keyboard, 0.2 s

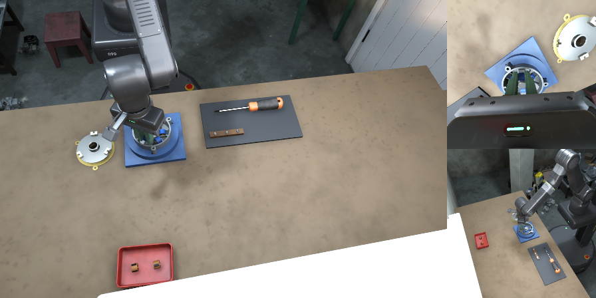R -161 684 395, 0 100 0, -94 0 34, 14. Base. Camera 750, 5 88 47, 100 -6 0

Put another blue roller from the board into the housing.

> f5 w1 x5
